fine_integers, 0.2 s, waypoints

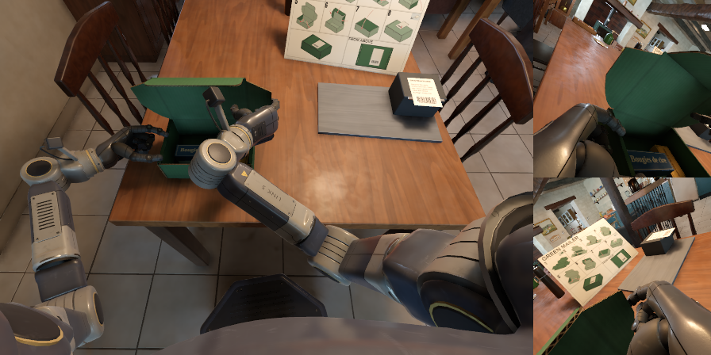R 540 -51 910, 90 8 -42, 9 -100 0, 52, tips 15 3 124, 15 95 124, 6 44 75, -10 40 66, -21 39 60. L 513 196 834, -15 -94 -30, -99 16 -2, 36, tips 22 -12 124, 19 -84 125, 7 -44 73, -10 -40 65, -21 -40 58. Base. Head -9 60. Camera 96 -11 1338, 49 -8 -87, -16 -99 0
54017,-5071,91034,-26041,-1148,-16684,5151,1522,268,12422,1464,9485,12444,603,4354,7453,-983,4023,6605,-2138,3896,5969,51266,19650,83373,12816,-15294,9689,3650,2184,-1220,12446,1948,-8356,12550,657,-4383,7266,-970,-4004,6483,-2093,-3980,5785,0,0,0,-1601,10519

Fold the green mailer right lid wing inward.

51244,-2194,90653,-24898,-3830,-15853,4752,1529,301,12495,1528,8609,12639,604,4355,7463,-989,4037,6577,-2100,3906,5933,51204,19614,82403,12880,-15381,9339,3991,1502,-888,12440,1476,-8310,12571,659,-4386,7192,-974,-4008,6502,-2060,-3982,5784,-1,17,9,-1568,10430
